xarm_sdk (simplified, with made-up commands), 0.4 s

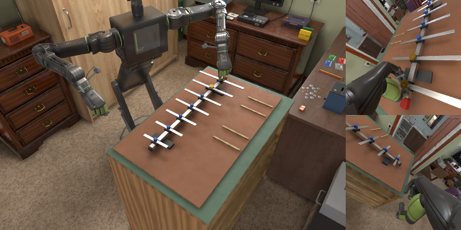R 350 -420 1014, 0 0 -100, 97 26 0, 15, tips 18 26 107, 17 68 107, 6 43 74, -10 40 66, -21 39 60. L 396 308 944, 0 2 -100, -88 47 1, 20, tips 16 -30 124, 23 -64 125, 6 -65 125, -10 -40 59, -21 -40 54. Base. Camera 1346 -650 1926, -60 39 -70, 56 83 -3
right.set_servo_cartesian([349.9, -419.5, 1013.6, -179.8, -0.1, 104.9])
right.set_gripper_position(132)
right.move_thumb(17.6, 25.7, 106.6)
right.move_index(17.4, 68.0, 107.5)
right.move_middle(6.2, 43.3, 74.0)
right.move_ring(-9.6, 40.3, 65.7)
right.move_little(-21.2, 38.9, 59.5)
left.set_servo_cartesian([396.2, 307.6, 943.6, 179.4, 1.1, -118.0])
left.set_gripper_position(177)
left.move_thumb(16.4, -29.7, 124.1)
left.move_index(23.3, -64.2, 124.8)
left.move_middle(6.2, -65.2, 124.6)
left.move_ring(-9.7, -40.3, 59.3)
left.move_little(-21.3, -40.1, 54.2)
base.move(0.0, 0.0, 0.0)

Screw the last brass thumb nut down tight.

right.set_servo_cartesian([350.1, -419.4, 1013.6, -179.7, -0.1, 104.9])
right.set_gripper_position(135)
right.move_thumb(17.5, 25.4, 107.2)
right.move_index(17.4, 68.0, 107.4)
right.move_middle(6.2, 43.4, 73.7)
right.move_ring(-9.7, 40.0, 64.9)
right.move_little(-20.7, 39.4, 59.7)
left.set_servo_cartesian([397.7, 309.1, 944.8, 179.5, 1.2, -152.3])
left.set_gripper_position(43)
left.move_thumb(14.8, -40.9, 121.2)
left.move_index(22.4, -58.8, 123.2)
left.move_middle(6.0, -59.3, 122.4)
left.move_ring(-10.2, -41.7, 56.5)
left.move_little(-21.3, -41.1, 52.5)
base.move(0.0, 0.1, 0.0)
